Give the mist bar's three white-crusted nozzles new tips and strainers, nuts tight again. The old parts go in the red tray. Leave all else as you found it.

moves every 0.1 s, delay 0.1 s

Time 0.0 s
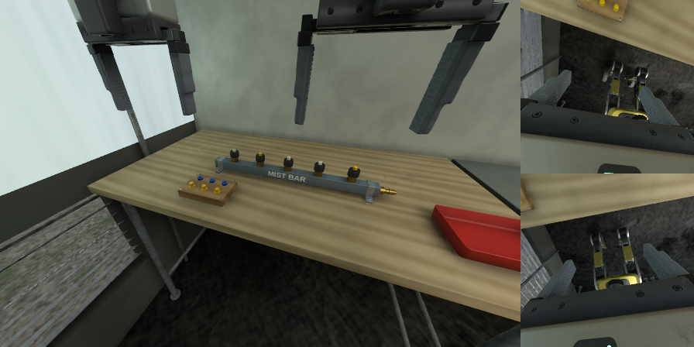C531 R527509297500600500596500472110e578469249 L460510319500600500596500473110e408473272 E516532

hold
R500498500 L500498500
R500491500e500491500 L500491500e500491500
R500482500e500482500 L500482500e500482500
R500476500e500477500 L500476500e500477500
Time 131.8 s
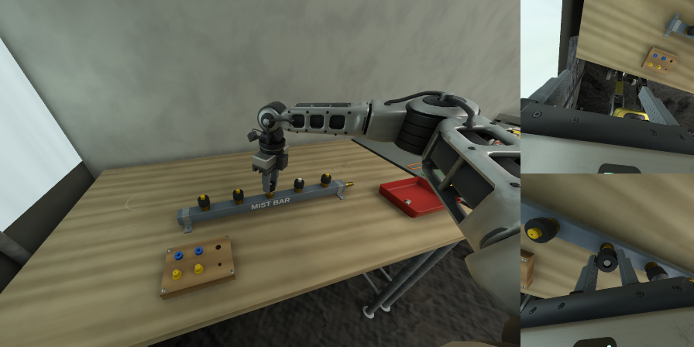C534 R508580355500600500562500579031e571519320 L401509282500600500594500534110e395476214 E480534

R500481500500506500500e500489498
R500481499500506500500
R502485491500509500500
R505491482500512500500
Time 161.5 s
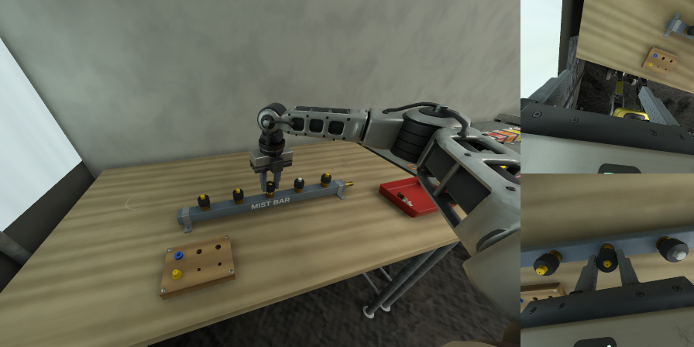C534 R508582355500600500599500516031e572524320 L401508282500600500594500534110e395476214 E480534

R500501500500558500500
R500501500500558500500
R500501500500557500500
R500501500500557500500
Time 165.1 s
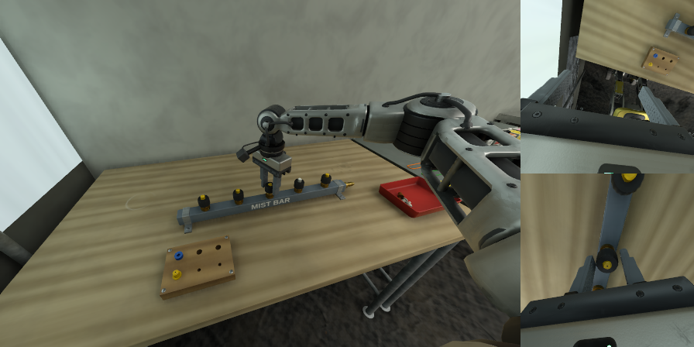C534 R508583355500600500421500561041e571520320 L401509282500600500594500534110e395476214 E480534

R501500500500442500500
R500500500500442500500e500501500
R500500500500443500500
R500500500500443500500
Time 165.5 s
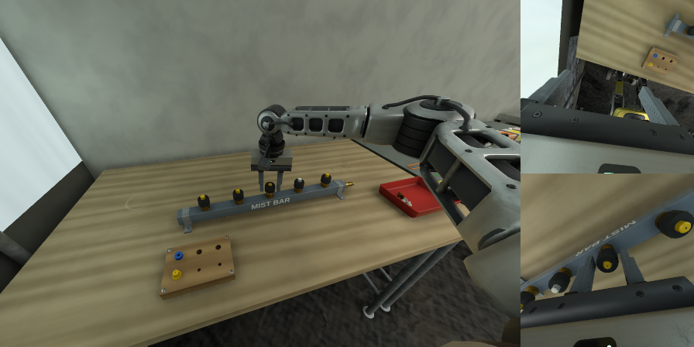C534 R508582355500600500402500482041e571521320 L401509282500600500594500534110e395476214 E480534

R500500500500443500500
R500500500500442500500e500500500
R500500500500442500500
R499500500500443501500
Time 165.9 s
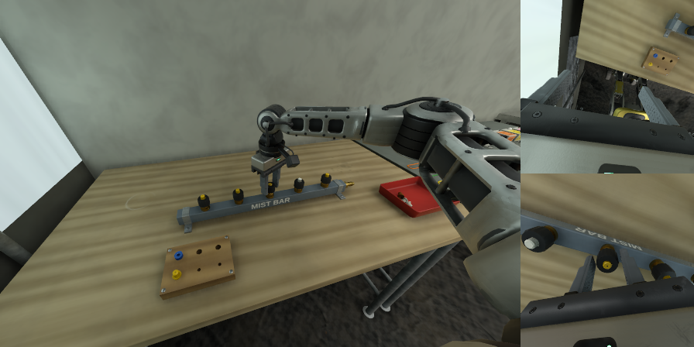C534 R508582355500600500448500415041e571522320 L401509282500600500594500534110e395476214 E480534

R500500500500443500500
R500500501500443500500
R500500500500442500500
R500500500500442500500e500499500
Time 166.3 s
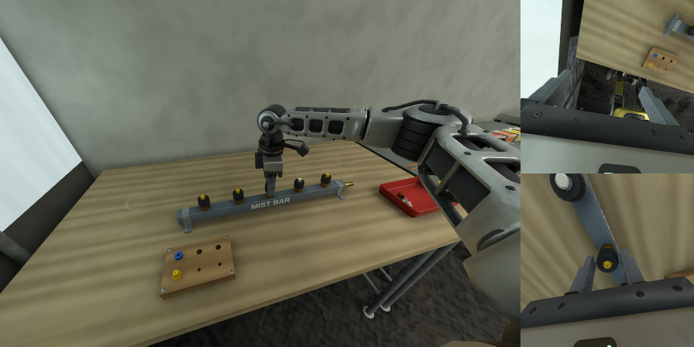C534 R508582355500600500528500404041e571523320 L401509282500600500594500534110e395476214 E480534

R500500500500443500500
R500500500500443500500
R500500500500443500500
R500500500500443500500
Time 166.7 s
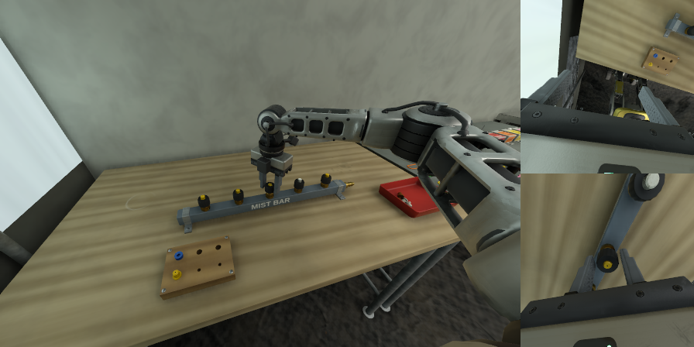C534 R508583355500600500590500456041e572524320 L401509282500600500594500534110e395476214 E480534

R500500500500443500500
R500500500500442500500
R500500500500442500500e500500500
R500500500500443500500
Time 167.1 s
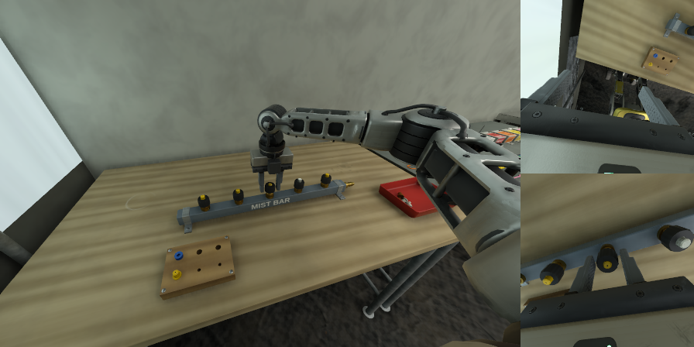C534 R508583355500600500593500538041e572525320 L401509282500600500594500534110e395476214 E480534

R500500500500447500500
R500501500500466500500
R500500500500490500480
R500500500500521500500
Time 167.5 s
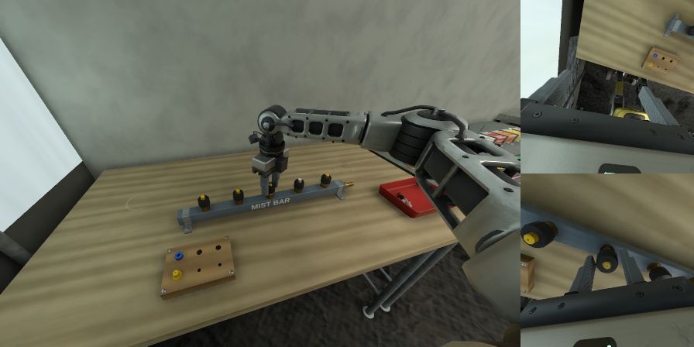C534 R508583355500600500563501577031e572526321 L401509282500600500594500534110e394477214 E480534

R500500500500545500500
R500500500500555500500e499495500
R500500500500557500500
R500500500500558500500
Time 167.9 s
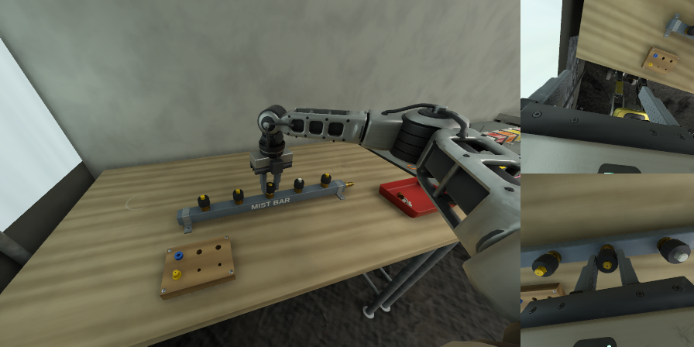C534 R508583355500600500599500516031e572524320 L401509282500600500594500534110e395476214 E480534

R500500500500558500500
R500500500500557500500
R500500500500557500500
R500500500500557500500
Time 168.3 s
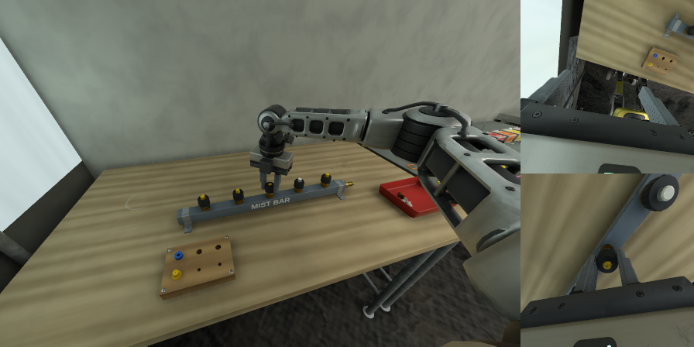C534 R508583355500600500578500437031e572524320 L401509282500600500594500534110e395476214 E480534

R500500500500558500500e499496500
R500500500500558500500
R500500500500557500500
R499500500500557500500
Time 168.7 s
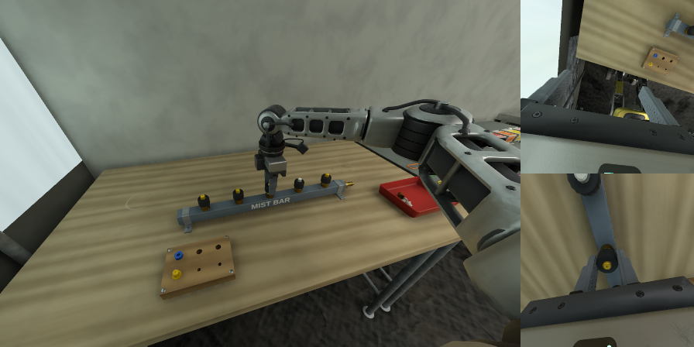C534 R508583355500600500506500400031e572523320 L401508282500600500594500534110e395476214 E480534

R499500500500558500500
R499500500500558501500e499495500
R500500500500557501500
R500500501500557500500
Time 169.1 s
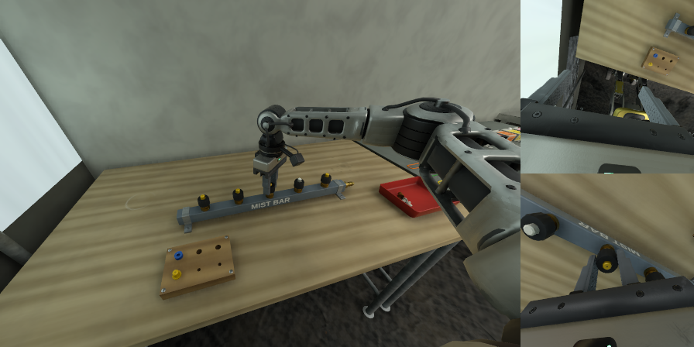C534 R508583355500600500430500429031e571522320 L401509282500600500594500534110e395476214 E480534

R500500501500558500500
R500500501500558501500
R500500501500558501500
R500500501500557500500
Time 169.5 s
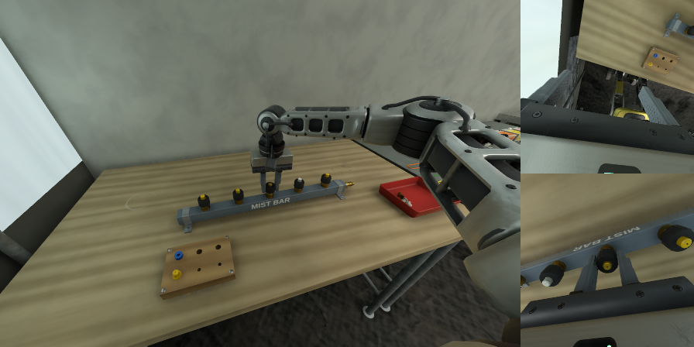C534 R508583355500600500400500505031e571521320 L401509282500600500594500534110e395476214 E480534

R500500501500557500500e500495499
R500500501500558501500
R500500501500558500500
R500500501500558500500
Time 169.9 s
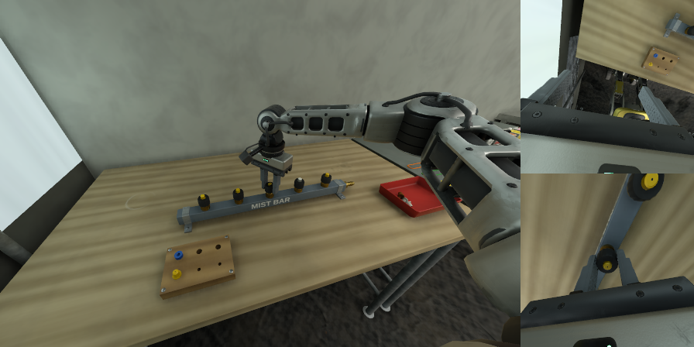C534 R508583355500600499437501577031e571520320 L401508282500600500594500534110e395476214 E480534

R500500501501557500500
R500500501501557500500
R500500501500554500500e500494499
R500500500500535500500
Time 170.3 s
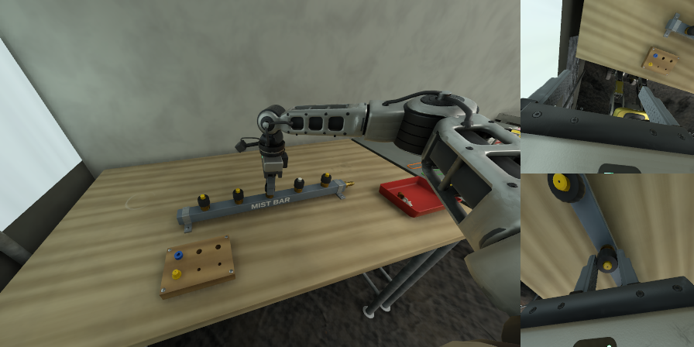C534 R508583355500600500513500599031e570519320 L401508282500600500594500534110e395476214 E480534

hold
hold
hold
R500500500500498500510
R500500500500494500509
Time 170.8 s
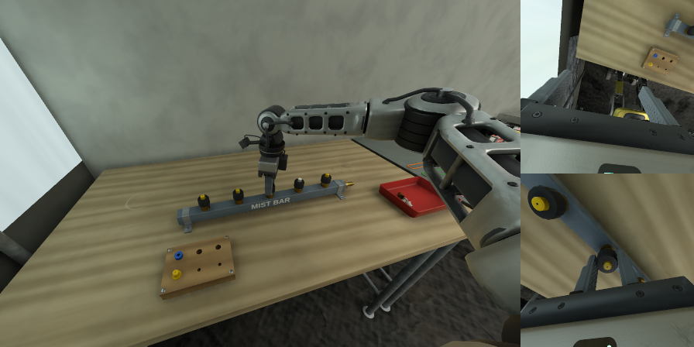C534 R508583355500600500524500597031e570518320 L401509282500600500594500534110e395476214 E480534

R500500500500476500500
R500500500500457500500
R500500500500447500500
R500500500501444500500
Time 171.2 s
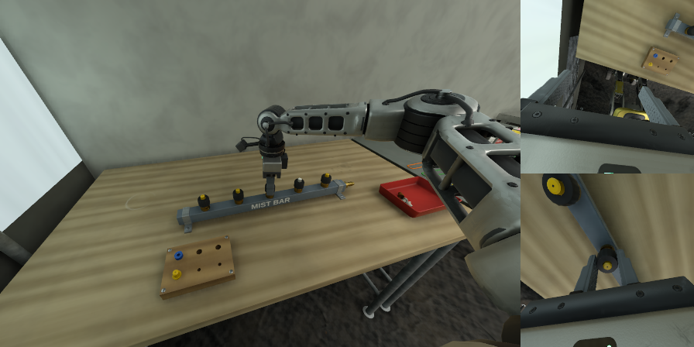C534 R508583355500600500481500598040e571519320 L401509282500600500594500534110e395476214 E480534

R501500500500443500500
R501500500500443500500
R500500501500443500500
R500501500500442500500e500500500
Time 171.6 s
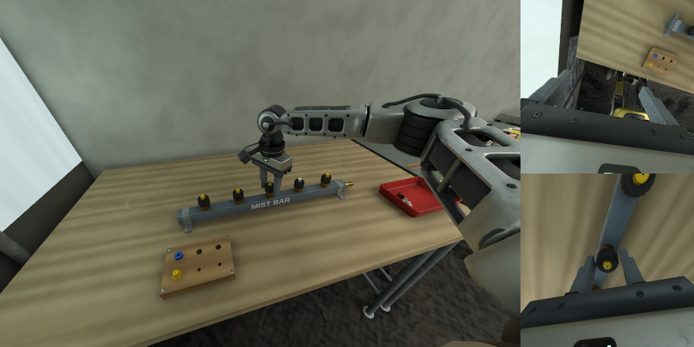C534 R508583355500600500415500553040e571521320 L401509282500600500594500534110e395476214 E480534

R500500500500442500500
R499499500500443500500
R500500500500443500500
R500500500500442500500
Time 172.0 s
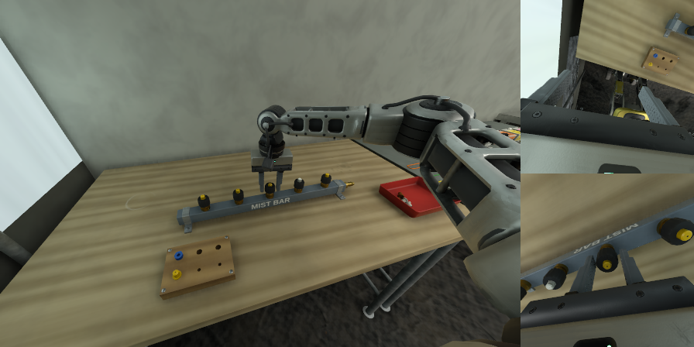C534 R508583355500600500404500472040e571522320 L401509282500600500594500534110e395476214 E480534

R500500500500442500500
R500500500500443500500
R500500500500443500500e500500500
R500500500500443500500
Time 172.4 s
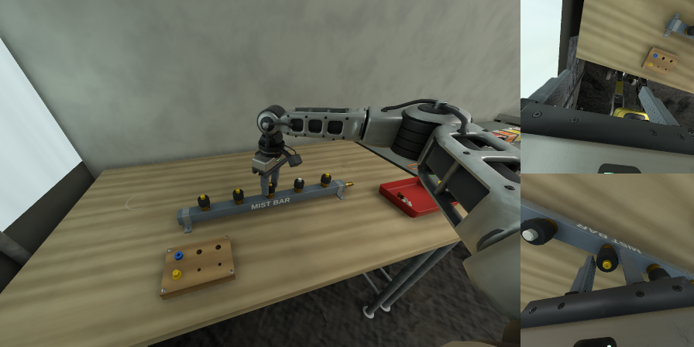C534 R508583355500600500457500410040e571523320 L401509282500600500594500534110e395476214 E480534

R500500500500443500500
R500501500500443500500
R500500500500442500500
R500500500500442500500e500499500
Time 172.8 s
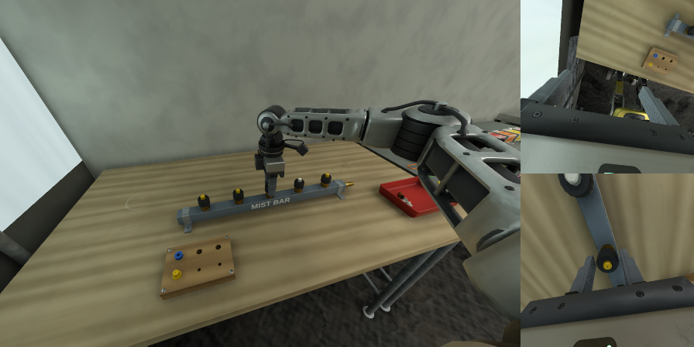C534 R508583355500600500538500407040e571524320 L401509282500600500594500534110e395476214 E480534

R500500500500443500500
R500500500500443500500
R500500500500443500500
R500500500500442500500
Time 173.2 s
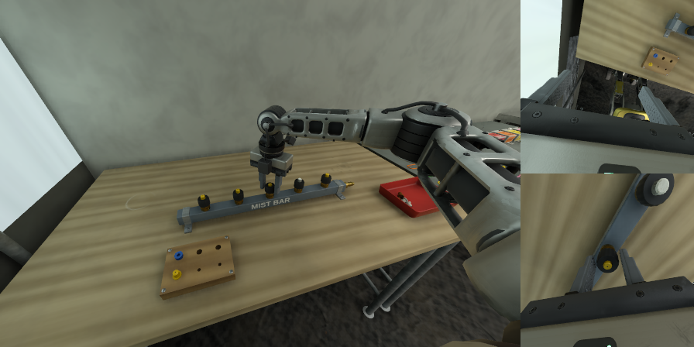C534 R508583355500600500594500466040e572524320 L401509282500600500594500534110e395476214 E480534

R500500500500442500500
R500500500500443500500
R500500500500443500500e500500500
R500500500500447499500
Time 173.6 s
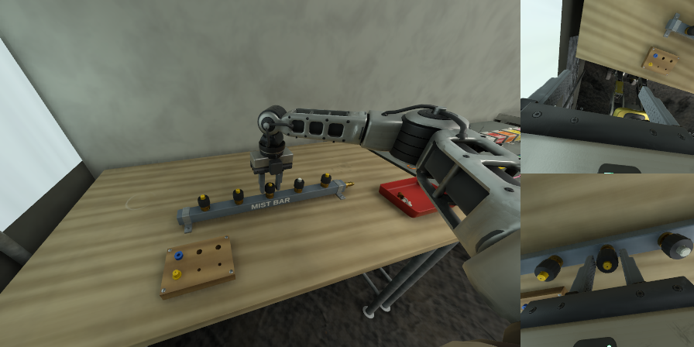C534 R508583355499600500588500547040e572525320 L401509282500600500594500534110e395476214 E480534

R500500500500466500500
R500500500500490500481
R500500500500521500500
R500500500500545500500
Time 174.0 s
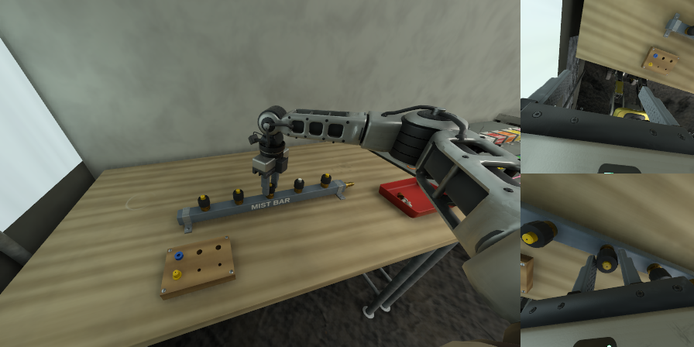C534 R508583355500600500566500575030e572525321 L401509282500600500594500534110e394476214 E480534

R500500500500556500500e499496500
R500500500500557500500
R500500500500557500500
R500500500500557500500
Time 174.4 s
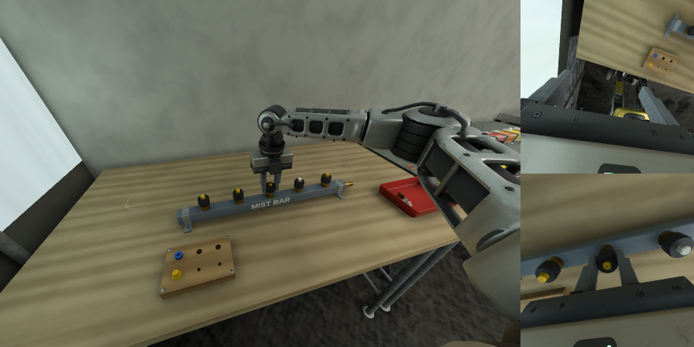C534 R508583355500600500600500506030e572524320 L401508282500600500594500534110e395476214 E480534

R500500500500558500500
R500500500500558500500
R500500500500557500500e499495500
R500500500500557500500
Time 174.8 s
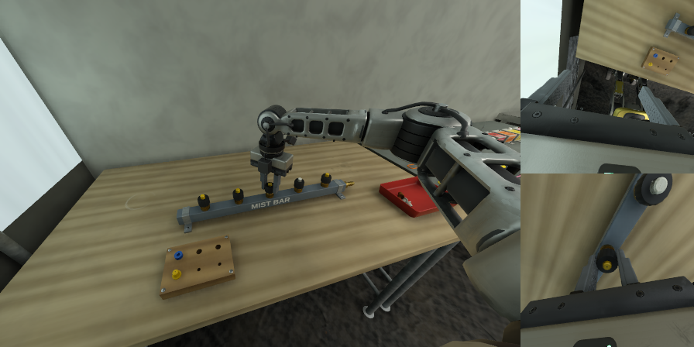C534 R508583355500600500571500429030e571523320 L401508282500600500594500534110e395476214 E480534

R500500500500558500500
R500500500500558500500
R500500500500557500500
R500500500500557500500
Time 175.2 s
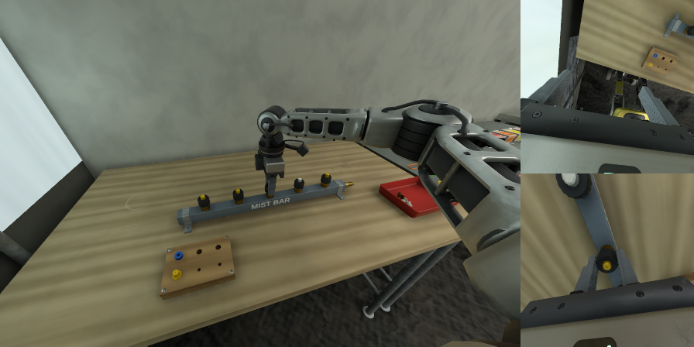C534 R508583355500600500495500400030e571523320 L401509282500600500594500534110e395476214 E480534

R500500500500558500500
R500500500500558501500e500497500
R500500501500557501500
R500500501500557500500
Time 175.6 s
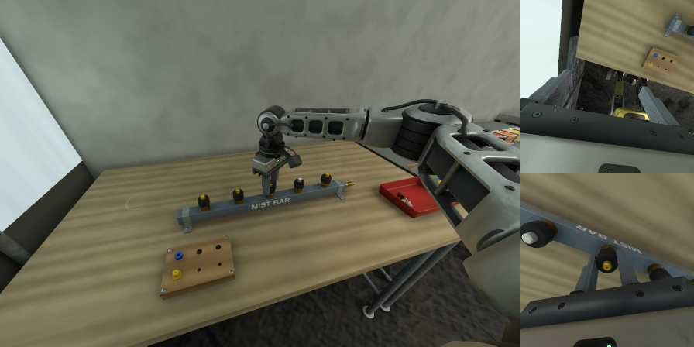C534 R508583355500600500423500437030e571522320 L401509282500600500594500534110e395476214 E480534

R500500501500558500500
R500500501500558500500e500494499
R500500501500558500500
R500500501500557500500
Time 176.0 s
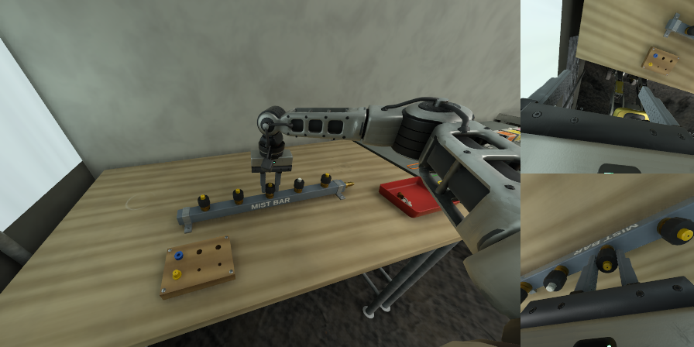C534 R508583355500600500401500515030e571520320 L401509282500600500594500534110e395476214 E480534

R500500501500557500500
R500500501500558500500
R500500501501558500500
R500500501500557500500
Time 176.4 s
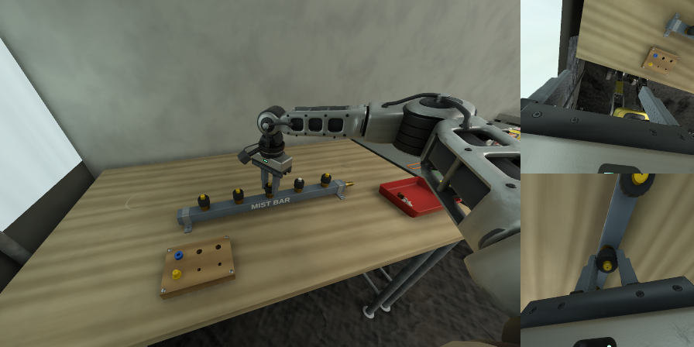C534 R508583355500600500445500584030e571520320 L401508282500600500594500534110e395476214 E480534

R500500501500557500500
R500500500500554500500
R500500500500535500500e500494499
hold
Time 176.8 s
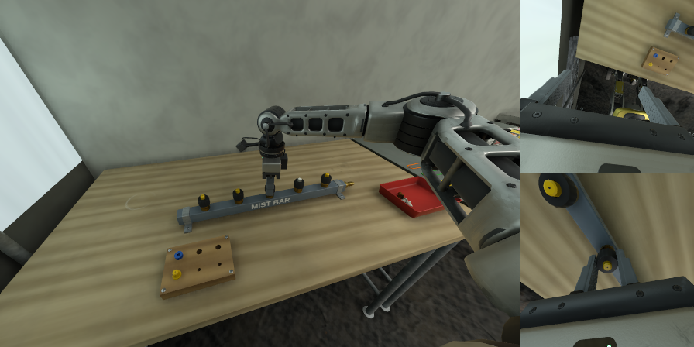C534 R508583355500600500520500598030e571519320 L401508282500600500594500534110e395476214 E480534

hold
hold
R500500500500498500510
R500500500500493500500
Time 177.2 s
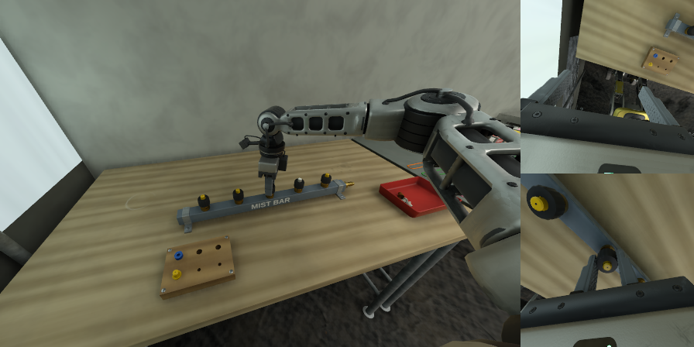C534 R508583355500600500524500597031e571518320 L401509282500600500594500534110e395476214 E480534

R500500500500476500500
R500500500500458500500
R500500500500447500500
R500500500500444500500
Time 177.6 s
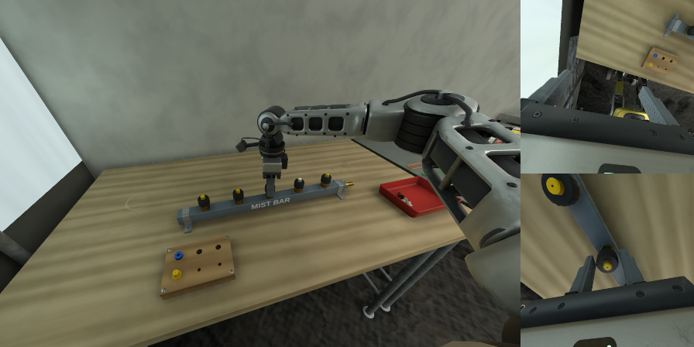C534 R508583355500600500481500598040e571520320 L401509282500600500594500534110e395476214 E480534

R501500500500443500500
R501500500500443500500
R500500500501443500500
R500501500501443500500e500499500
